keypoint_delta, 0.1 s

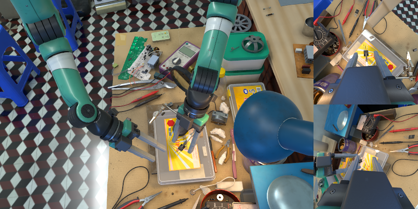R -50 772 324, 73 66 -18, -68 66 -32, 40. L 29 815 371, -23 93 -29, -77 1 64, 50. Base. Camera 962, -5 84 54, 100 6 0

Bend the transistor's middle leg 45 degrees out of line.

R485490489500500493498499494 L509463507499497484500492485 B500500500
